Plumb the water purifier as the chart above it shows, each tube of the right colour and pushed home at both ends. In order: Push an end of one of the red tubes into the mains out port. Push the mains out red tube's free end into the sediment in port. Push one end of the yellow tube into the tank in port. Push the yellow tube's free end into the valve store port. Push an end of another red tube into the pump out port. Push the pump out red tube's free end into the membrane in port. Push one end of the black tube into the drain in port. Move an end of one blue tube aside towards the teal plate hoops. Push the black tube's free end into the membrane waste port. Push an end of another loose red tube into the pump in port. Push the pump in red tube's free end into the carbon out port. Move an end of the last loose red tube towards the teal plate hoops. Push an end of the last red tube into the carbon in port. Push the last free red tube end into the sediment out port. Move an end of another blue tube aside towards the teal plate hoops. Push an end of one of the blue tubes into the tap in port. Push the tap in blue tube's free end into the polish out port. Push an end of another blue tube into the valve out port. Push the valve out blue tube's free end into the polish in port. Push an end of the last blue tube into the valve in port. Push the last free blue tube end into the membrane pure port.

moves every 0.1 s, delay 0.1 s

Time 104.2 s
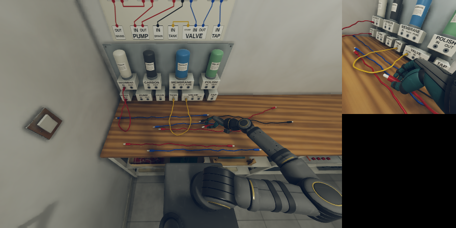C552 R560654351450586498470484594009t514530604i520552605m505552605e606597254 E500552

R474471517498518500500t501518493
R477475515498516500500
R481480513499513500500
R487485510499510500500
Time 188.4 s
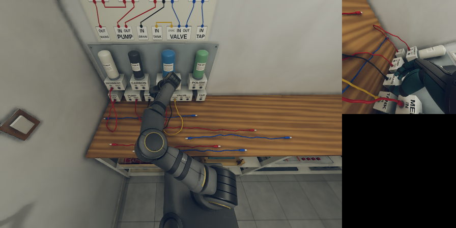C552 R480622382506592538403497523026t513520605i520558605m505559606e489582285 E500552

B499561499
B500560499
B500555500
B500546500
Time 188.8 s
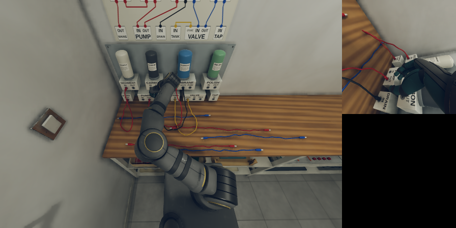C552 R480622382506592538403497523026t513520605i520558605m505559606e491582285 E500552

B500535500
B500522500
B500509500
hold
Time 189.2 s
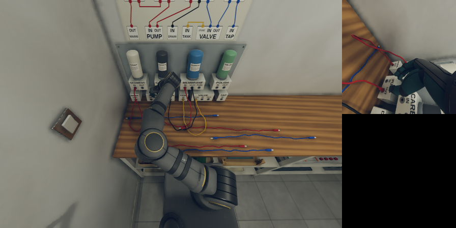C552 R480622382506592538403497523026t513520605i520558605m505559606e489582285 E500552

hold
hold
hold
hold
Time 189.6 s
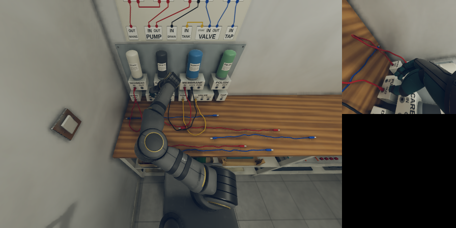C552 R480622382506592538403497523026t513520605i520558605m505559606e487582285 E500552

hold
hold
Re508483498
Re517468497
Re524460497
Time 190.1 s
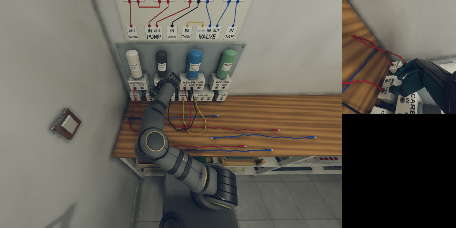C552 R480622382506592538403497523026t513520605i520558605m505559606e488581285 E500552

Re527463499
Re529466501
R501499500e531470502
Re532474504
